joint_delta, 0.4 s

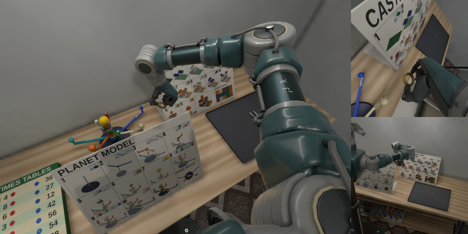R joints 89 40 -107 88 85 -88 140, 546 -178 168, -9 38 -92, -7 -92 -38, 22, tips 17 21 107, 17 72 108, 6 44 65, -10 42 58, -22 41 53. Torso joints 755. Base. Head -26 54. Camera 120 -36 707, 53 -25 -81, -44 -90 0

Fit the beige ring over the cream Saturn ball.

R518313447411507406630485t500505499i501496499m500500500r500500500l500501499 T498 B500500500
